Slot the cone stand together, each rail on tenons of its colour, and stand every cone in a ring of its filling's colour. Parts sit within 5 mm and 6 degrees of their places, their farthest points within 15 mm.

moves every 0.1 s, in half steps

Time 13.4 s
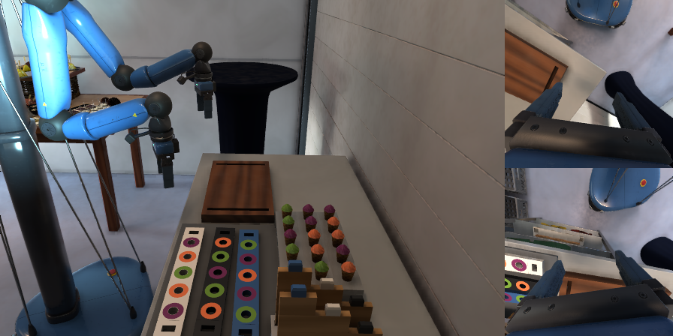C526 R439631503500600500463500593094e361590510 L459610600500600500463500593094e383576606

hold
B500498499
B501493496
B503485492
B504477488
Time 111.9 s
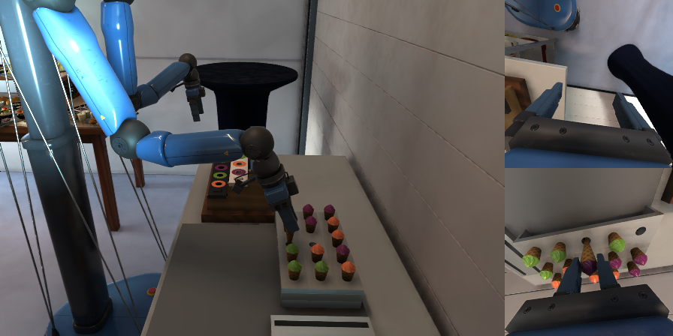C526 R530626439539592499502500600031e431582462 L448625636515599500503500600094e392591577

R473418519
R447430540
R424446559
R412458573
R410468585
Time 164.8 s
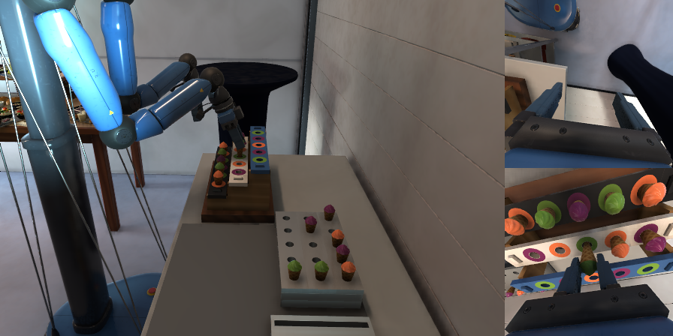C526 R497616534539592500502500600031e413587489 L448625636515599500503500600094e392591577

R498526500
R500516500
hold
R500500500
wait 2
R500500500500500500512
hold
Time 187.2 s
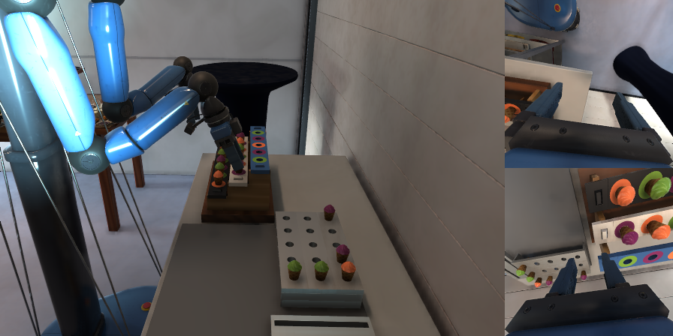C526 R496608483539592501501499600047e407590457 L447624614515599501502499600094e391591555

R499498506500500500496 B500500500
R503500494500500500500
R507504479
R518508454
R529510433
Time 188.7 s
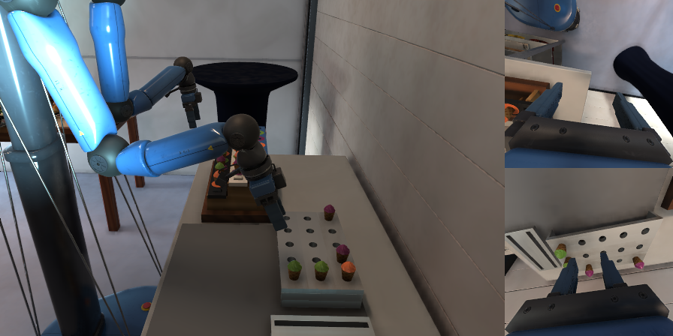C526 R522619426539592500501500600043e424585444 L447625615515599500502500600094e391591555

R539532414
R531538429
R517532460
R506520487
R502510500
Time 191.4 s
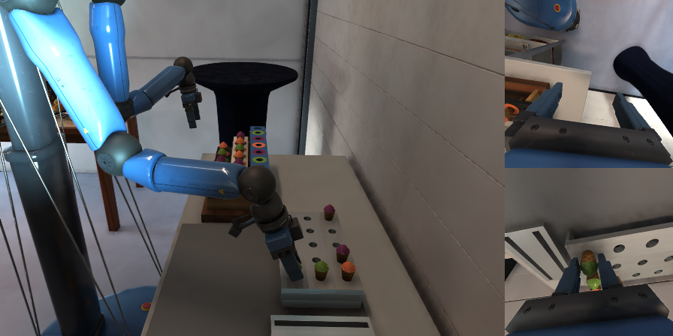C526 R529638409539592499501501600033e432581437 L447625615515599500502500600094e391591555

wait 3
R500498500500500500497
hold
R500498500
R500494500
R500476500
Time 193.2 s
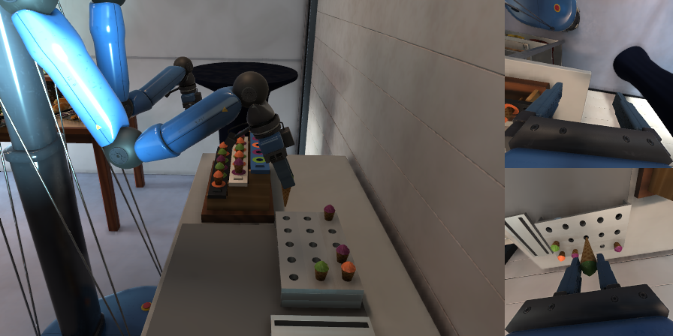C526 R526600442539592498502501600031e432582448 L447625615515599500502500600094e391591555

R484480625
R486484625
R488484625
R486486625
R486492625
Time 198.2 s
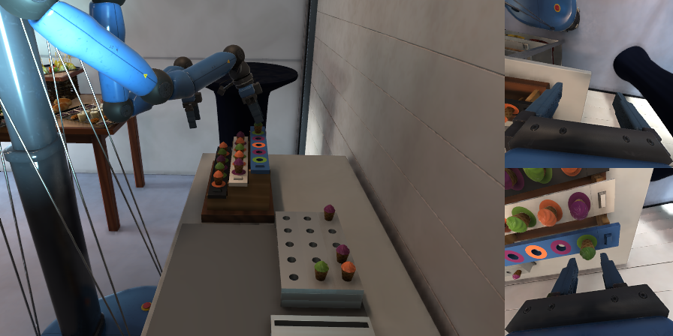C526 R512601563539592499501500600043e438560503 L447625615515599500502500600094e391591555

R530474435
R546496409500502498500
R554514394501502496500
R556522390501500496500
R554528390499500496500
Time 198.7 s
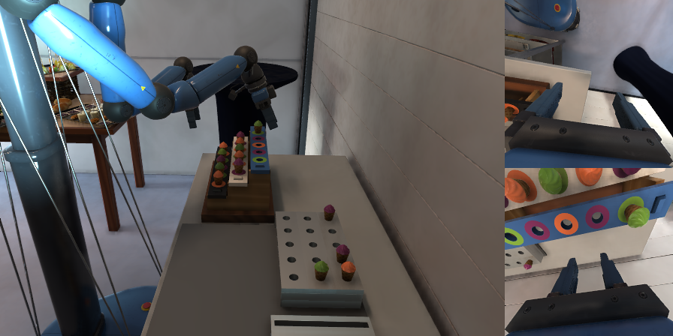C526 R525601538541591499502500600043e440567490 L447625615515599500502500600094e391591555

R554532392499500496500
R554534392499500496500
R554534392499500496500
R554536392501500496500
R552538392501500496500
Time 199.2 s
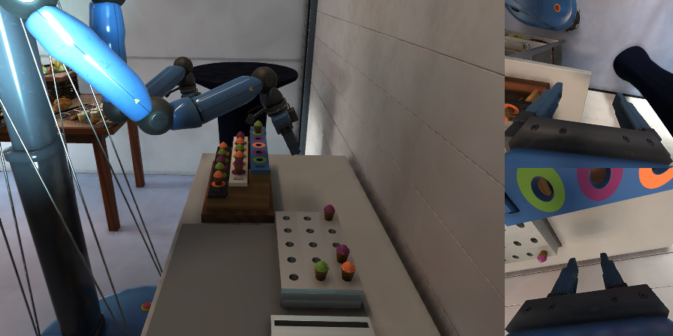C526 R540610508544590499502500600043e443572475 L447625615515599500502500600094e391591555

R554536392499500494500
R554536392
R552538394501500496500
R551540398501500496500
R546538409
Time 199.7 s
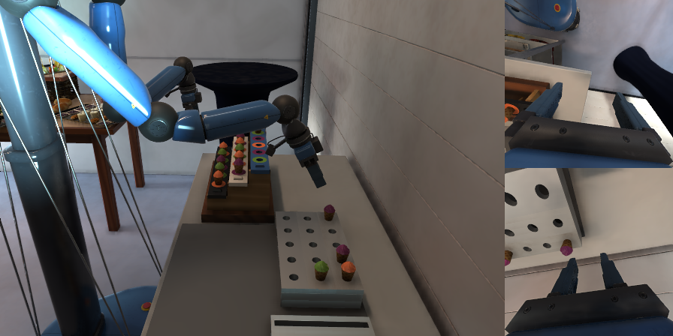C526 R555621479547588499501500600043e449571463 L447625615515599500502500600094e391591555

R536534426
R522526452
R509518479
R502508496
hold
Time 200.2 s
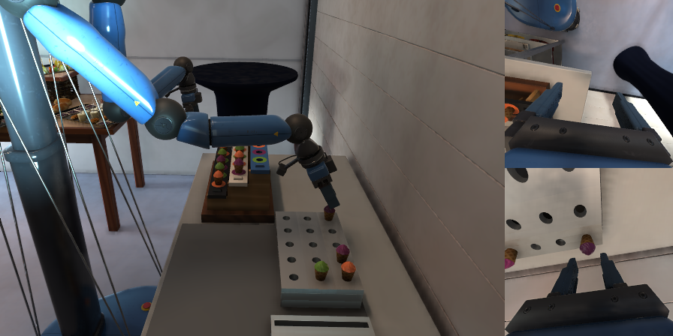C526 R560628467547588499501500600043e453568459 L447625615515599500502500600094e391591555

R498500502
hold
hold
R500504500
R500510500
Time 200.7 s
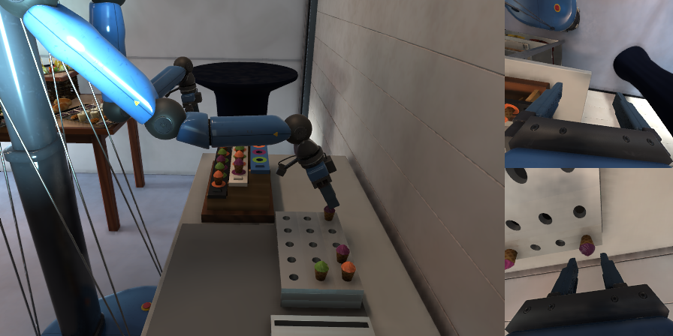C526 R560628467548588499501500600043e453568459 L447625615515599500502500600094e391591555

R500526500
R500538500
R500538500
R500528500
R500516500
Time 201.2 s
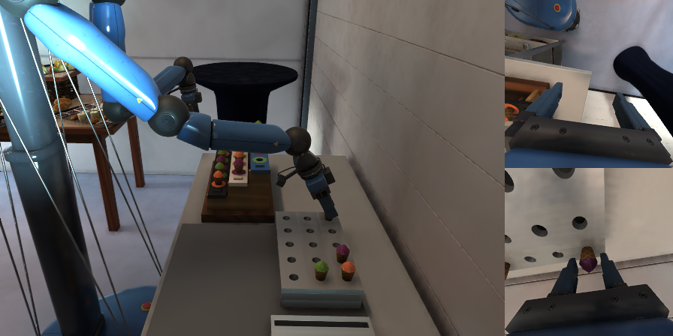C526 R560637467547588499502500600043e455566459 L447625615515599500502500600094e391591555

R500508500
hold
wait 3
R500500500500500500490
hold
hold
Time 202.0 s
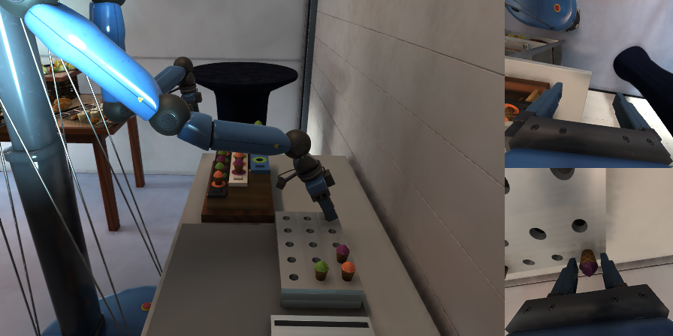C526 R560638467548588499502500600043e456565459 L447625615515599500502500600094e391591555

hold
hold
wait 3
R498500500500500500497
hold
R500496500
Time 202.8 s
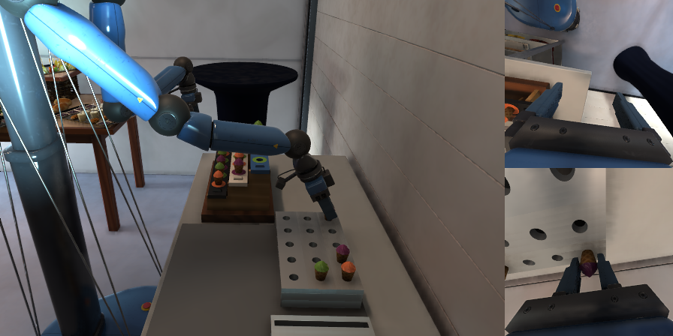C526 R560638467548588499502500600032e455566459 L447625615515599500502500600094e391591555

R500492500
R500478500
R500458500
R498436502
R495418505
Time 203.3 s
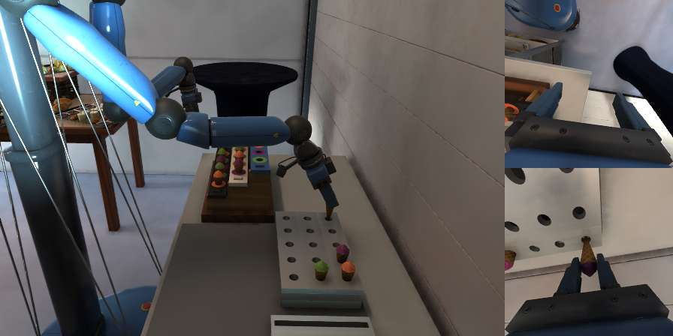C526 R560627468548588499501500600031e453568459 L447625615515599500502500600094e391591555

R485418524
R469428553
R456440579
R446450594
R441458601
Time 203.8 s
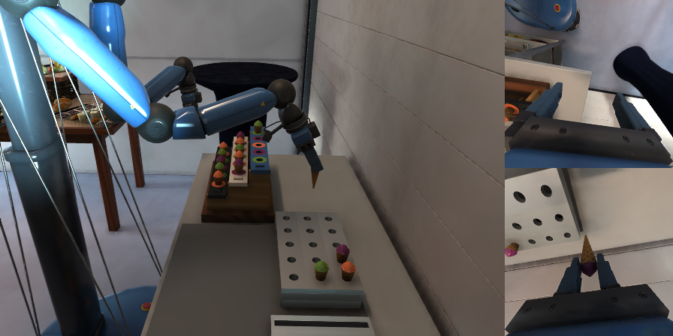C526 R549609486548588499502501600031e446572465 L447625615514599500502500600094e391591555

R440462605
R440466605
R438470605500500500500
R438472605
R438472605
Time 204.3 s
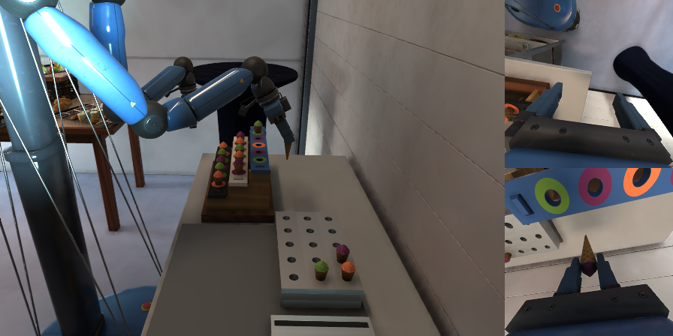C526 R532600515548588499502501600031e439574477 L447625615514599500502500600094e391591555

R438472605
R438472605
R441474601
R443480596
R453488581
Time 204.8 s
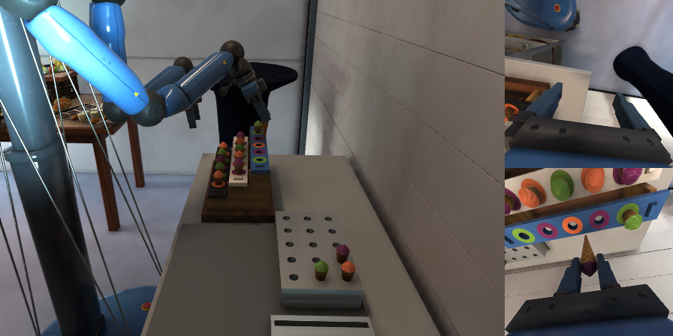C526 R516594543548588499502501600031e434571490 L447625615515599500502500600094e391591555

R466500558
R480508532
R493512511
R500510500
hold
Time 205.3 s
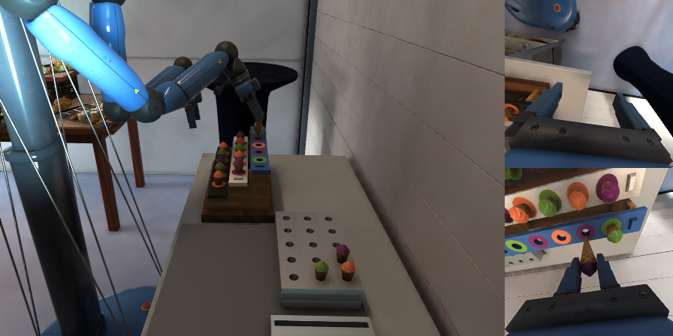C526 R512596549548588499502501600031e433570494 L447625615515599500502500600094e391591555

R500500500
hold
hold
R498502500
R498508500
R498522500
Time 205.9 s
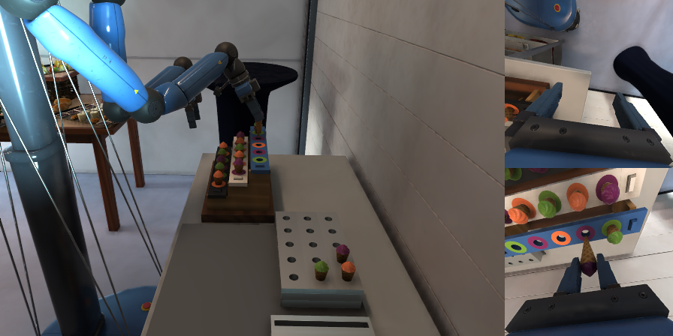C526 R512596549548588499502501600031e432570494 L447625615515599500502500600094e391591555

R498536500
R500544500
R500546500
R498538500
R498526500
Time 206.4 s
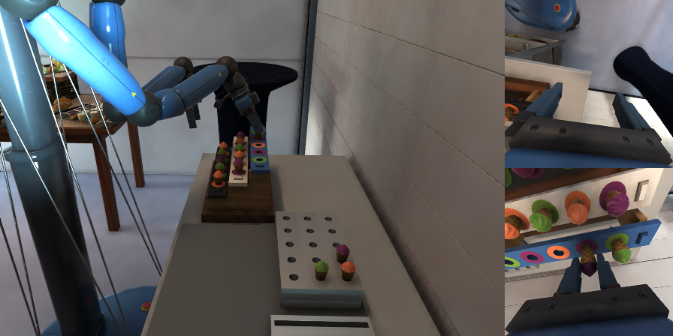C526 R512608549548588499502501600031e431572492 L447625615515599500502500600094e391591555

R500514500
R500506500
hold
hold
R500500500500500500512
hold
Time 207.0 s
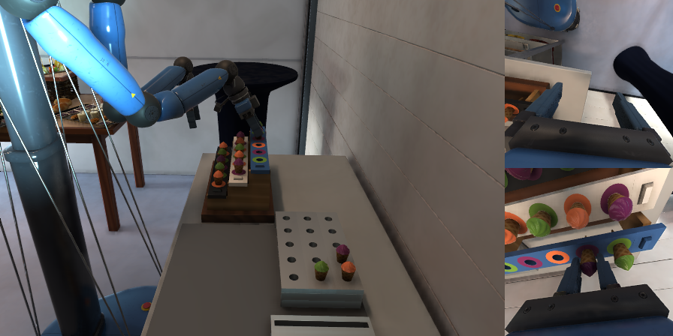C526 R512610549548588499502501600031e430572492 L447625615515599500502500600094e391591555

hold
hold
R500498500
R500494500
R500484500
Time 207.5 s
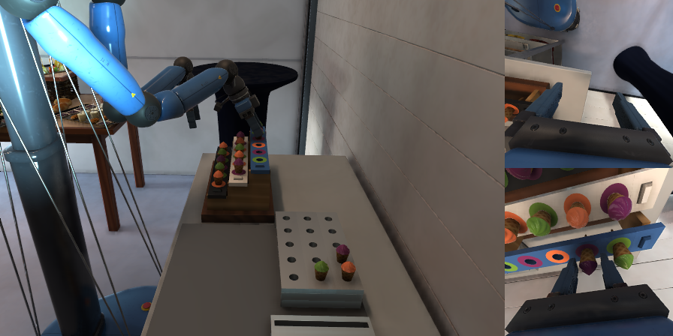C526 R512609549548588499502501600043e430572492 L447625615515599500502500600094e391591555

R500464500
R501448496
R507450477
R516462452
R527480419500502500500
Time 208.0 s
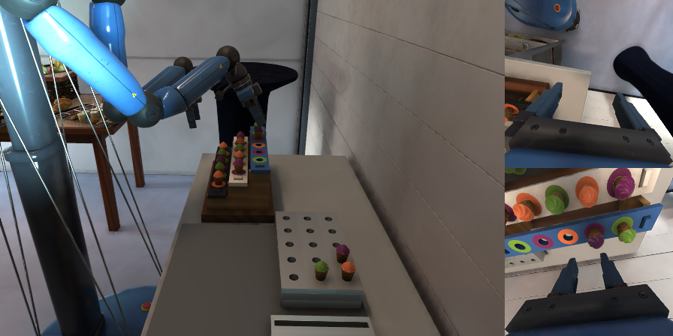C526 R514598542548588499502500600043e432572491 L447625615515599500502500600094e391591555

R534496395500504498500
R537508384500504498500
R539514382498506498500
R539518384498506498500
R539520384499506496500
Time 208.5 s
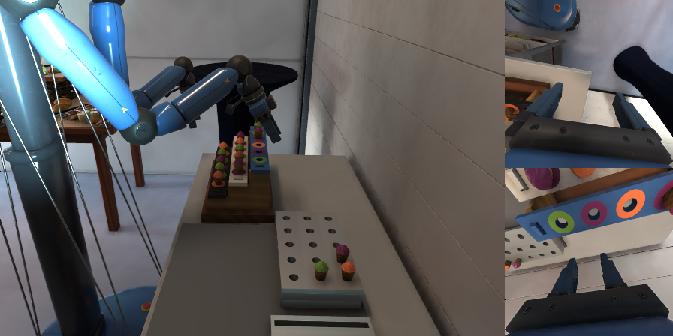C526 R525601510549587496506501600043e432578476 L447625615515599500502500600094e391591555

R539522384499506496500
R539522384501506496500
R539524384501506496500
R539526384498506498500
R539526384498506498500
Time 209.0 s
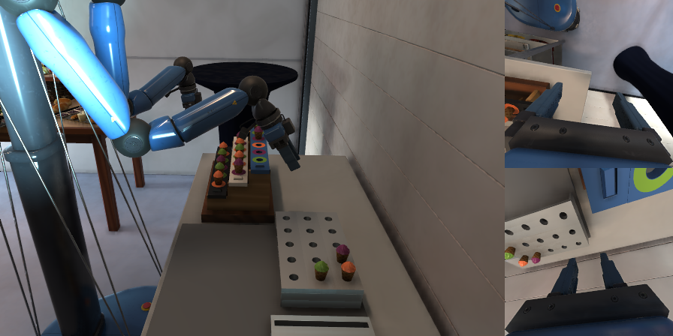C526 R536608478552585494512501599043e432581463 L447625615515599500502500600094e391591555

R539526384499506496500
R537526384499506496500
R537526386501506496500
R539526386500506498500
R539528384498506498500
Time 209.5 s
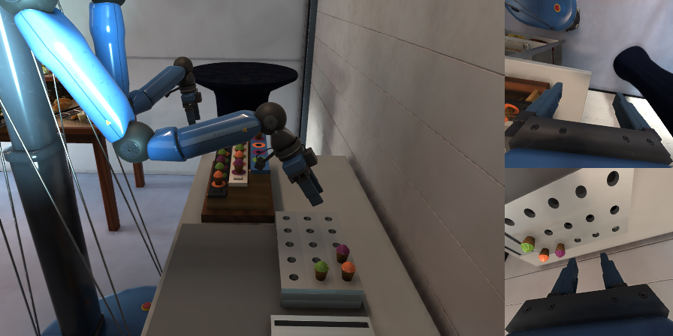C526 R546615449553584491517500599043e436580452 L447625615515599500502500600094e391591555

R539528386499506496500
R537528386499506496500
R537528388
R536530396500504498500
R529528415
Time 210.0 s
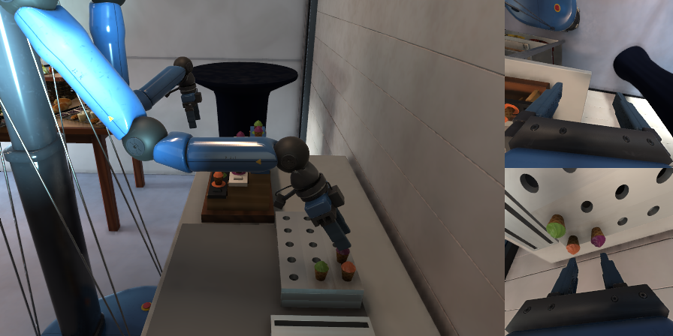C526 R557624415555583488521500598043e446573441 L447625615515599500502500600094e391591555

R520524436
R510518467498500500500
R503510490
R500504500
R500500502
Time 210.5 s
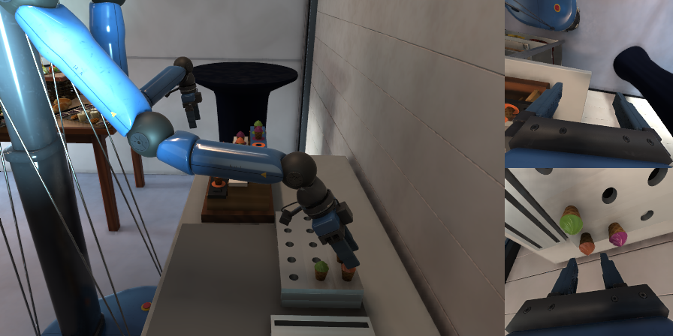C526 R559628408555583487521501598043e450569436 L447625615515599500502500600094e391591555

hold
hold
R500504500
R500512500
R502526498
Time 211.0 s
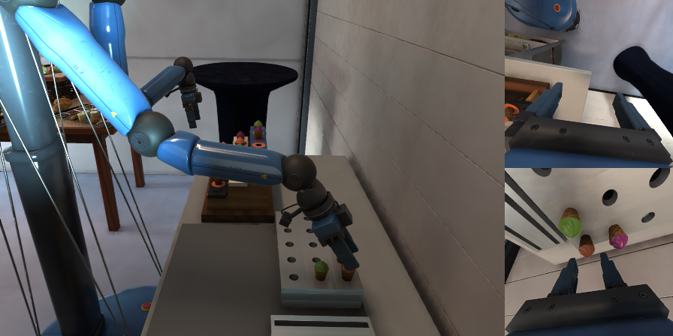C526 R559630408555582487521501598043e450569436 L447625615515599500502500600094e391591555

R502538498
R500536500
R500530500
R500518500
R500506500
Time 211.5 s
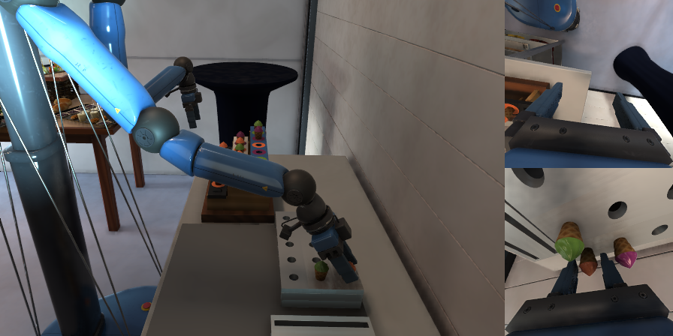C526 R560638408555582487521501598043e453566435 L447625615515599500502500600094e391591555

hold
hold
R498500500500500500490
hold
R500500500
hold
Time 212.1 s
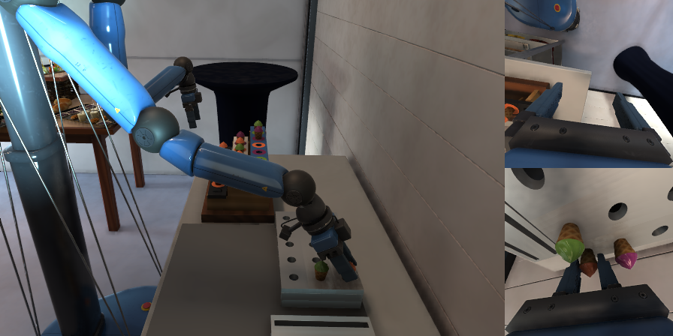C526 R560638408555582487521501598033e453566435 L447625615515599500502500600094e391591555

hold
hold
R500500500500500500497
hold
R498498500
R498492500
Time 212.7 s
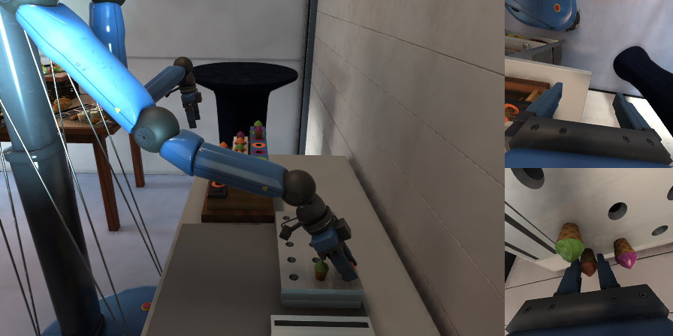C526 R560638408555582487521501598031e453566435 L447625615515599500502500600094e391591555

R500474500
R500450500
R497428506
R494414513
R487414535
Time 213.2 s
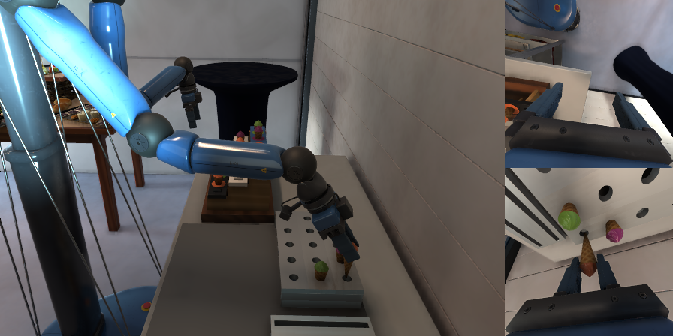C526 R559623410555582487521501598031e449570437 L447625615515599500502500600094e391591555

R475428567
R465440596500496500500
R459452614
R456462619500496500500
R456468621500494500500
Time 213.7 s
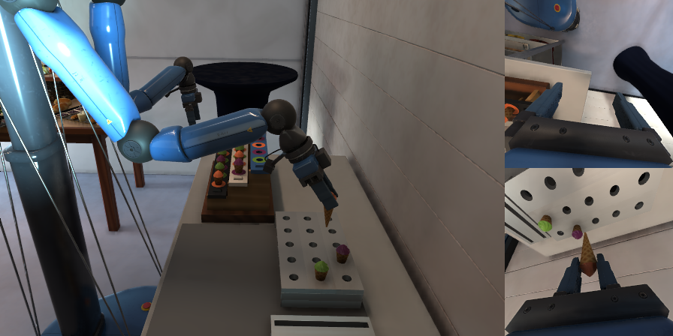C526 R549607435556582489519501598031e439578448 L447625615514599500502500600094e391591555

R456474621500492500500
R456478623500492502500
R456478623500494502500
R456480625502494500500
R454482625502492500500
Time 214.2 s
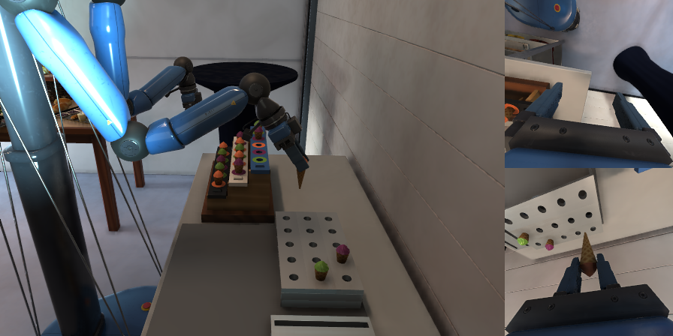C526 R538600465556582492514501599031e432582459 L447625615514599500502500600094e391591555

R454484623500492500500
R456482623500492500500
R456482623500492500500
R454484621500494500500
R454486623502494502500
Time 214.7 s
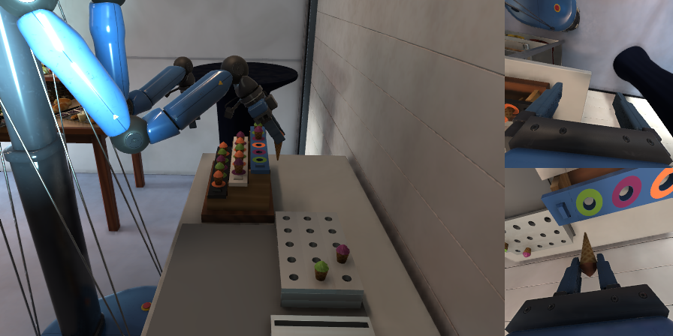C526 R524595503557582496506501600031e428582471 L447625615515599500502500600094e391591555

R456486621502494502500
R457486615500494500500
R463494600
R472502577
R482508546502498500500
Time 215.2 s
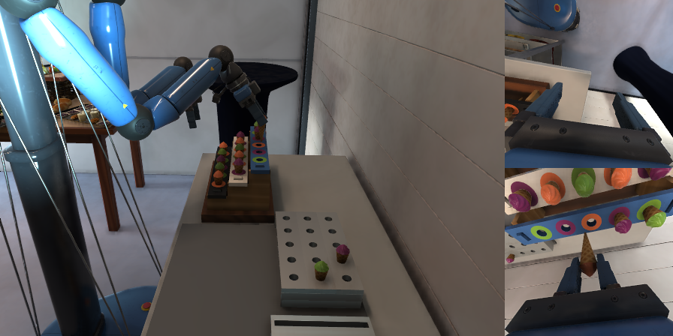C526 R514593532557582498503501600031e427578484 L447625615515599500502500600094e391591555

R492512517
R498512502
hold
hold
hold
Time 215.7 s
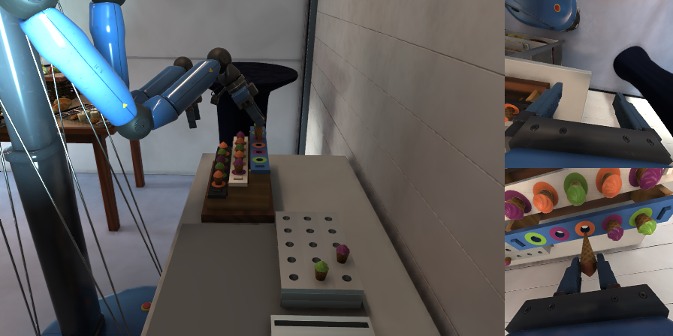C526 R513595534557582499502500600031e426578484 L447625615515599500502500600094e391591555

R500502500
R500508500
R498524500
R498538502
R500544502
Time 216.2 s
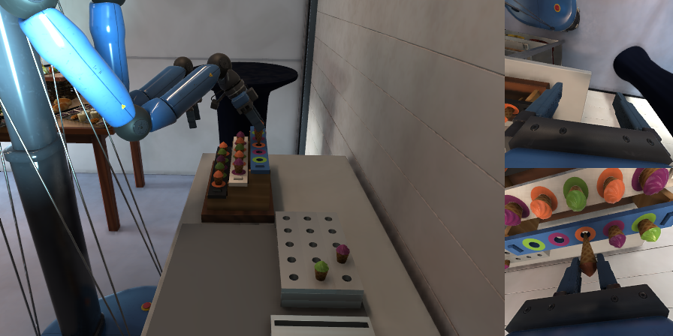C526 R513600534557582499502500600031e425579483 L447625615515599500502500600094e391591555

R500544500
R498538500
R498526500
R500514500
R500506500
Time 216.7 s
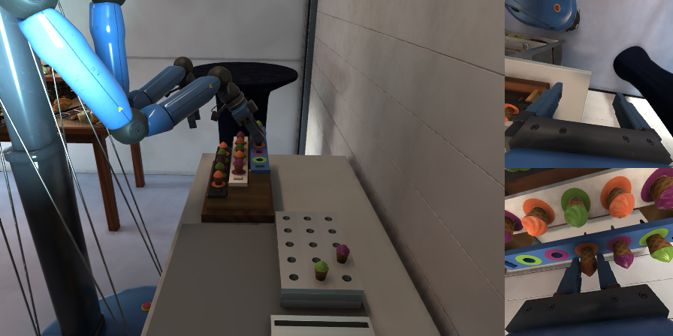C526 R513609534557582499502500600031e424580481 L447625615515599500502500600094e391591555

R500502500
hold
hold
R500500500500500500512
hold
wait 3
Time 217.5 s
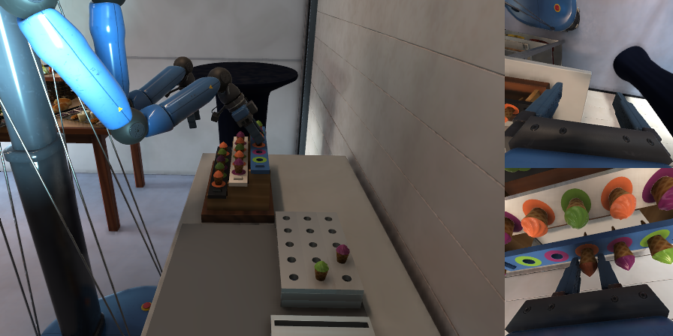C526 R513610534557582499502500600033e424580481 L447625615515599500502500600094e391591555

hold
R500498500
R500492500
R500484500
R500466500
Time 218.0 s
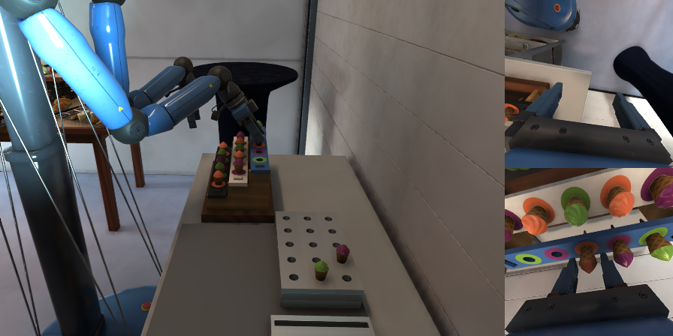C526 R513608534557582499502500600043e424580481 L447625615515599500502500600094e391591555

R501450496
R509450477
R520464452
R532486423500500502500
R541506400
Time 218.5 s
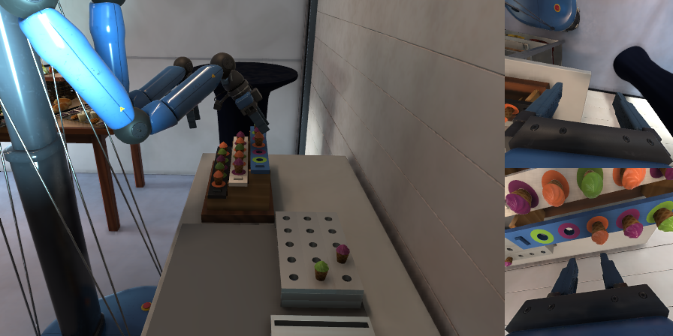C526 R516598527556583499502500600043e426580479 L447625615515599500502500600094e391591555

R546518389500500502500
R547522385499500504500
R547524387
R546526389499500504500
R546526389
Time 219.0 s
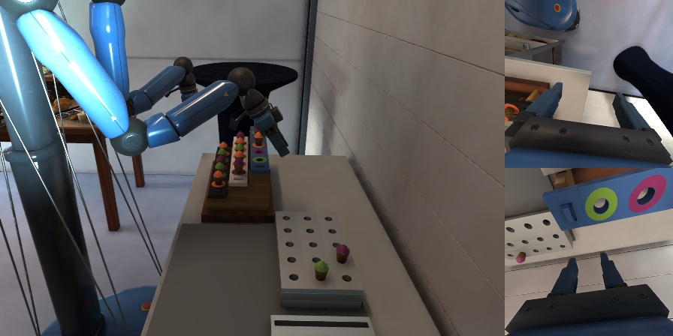C526 R530604493553585499501500600043e429582466 L447625615515599500502500600094e391591555

R546524389500502502500
R547526387499502504500
R547526387499500504500
R546528389
R546528389500500502500
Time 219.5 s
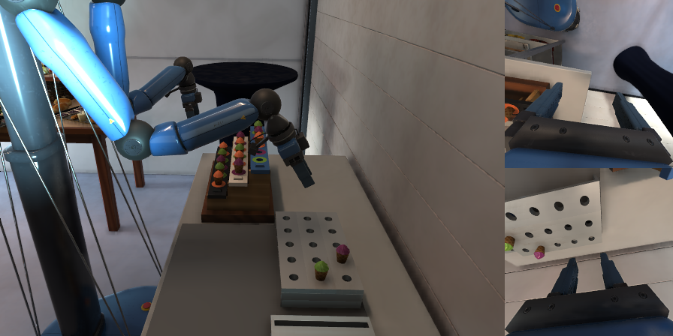C526 R543612462551586499502500600043e436580456 L447625615515599500502500600094e391591555

R546528389499500504500
R546532391
R544534393500500502500
R541536396
R535538416
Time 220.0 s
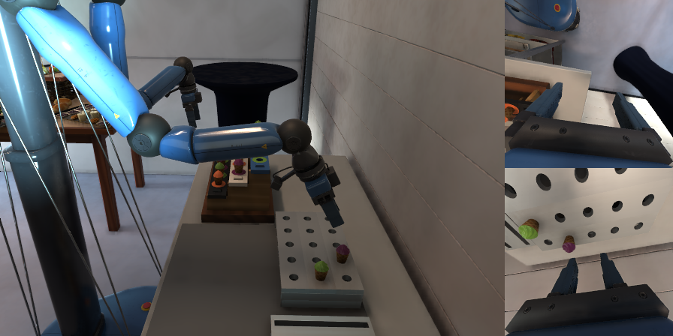C526 R556621432548588499501500600043e448572444 L447625615515599500502500600094e391591555

R526538441
R512528469
R503514490
R500506500
hold
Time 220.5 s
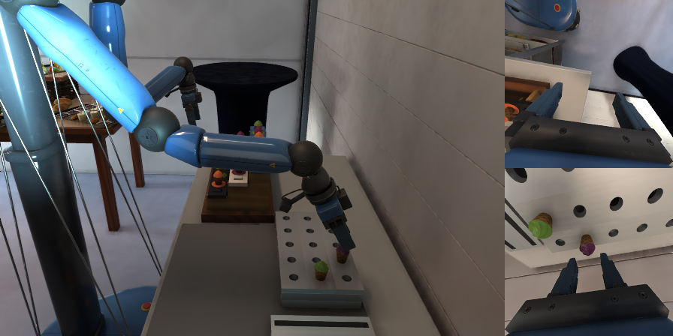C526 R559628423548587499501500600043e453567439 L447625615515599500502500600094e391591555

R500500502500500502500
hold
hold
R500502500
R500510500
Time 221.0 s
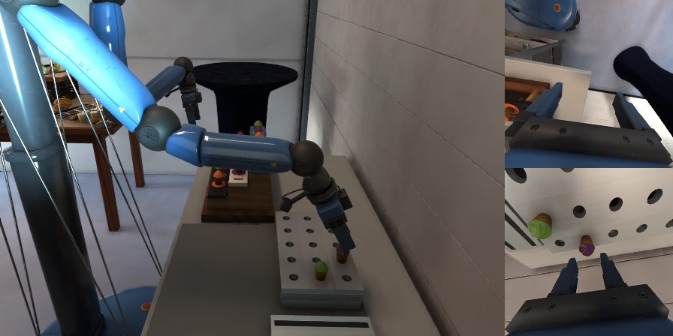C526 R559628423548588499501500600043e453567440 L447625615515599500502500600094e391591555

R500524500
R500538500
R500538500
R500530500
R500516500
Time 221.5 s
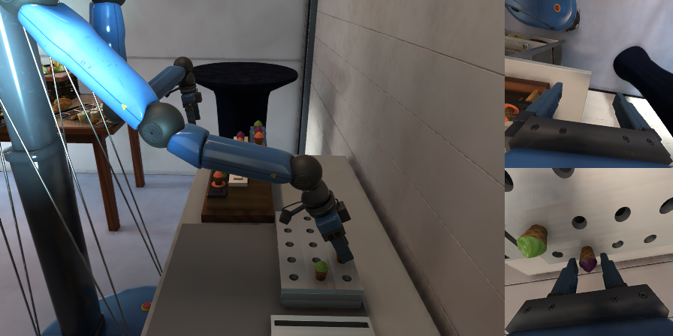C526 R559636423548588499501500600043e456564439 L447625615515599500502500600094e391591555

R500506500
hold
hold
R498500500500500500490
hold
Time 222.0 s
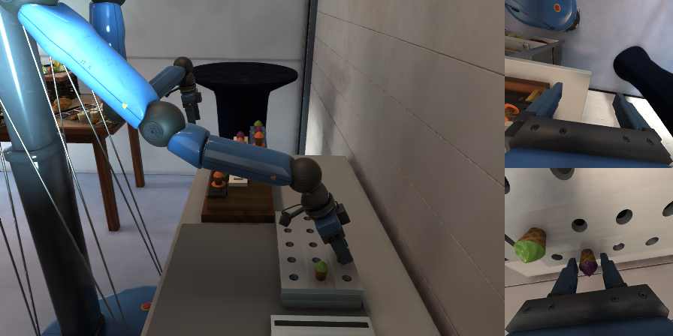C526 R559638423548588499501500600043e456564439 L447625615515599500502500600094e391591555

hold
hold
hold
R500498500
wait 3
R500500500500500500497
hold
R500498500
R500494500
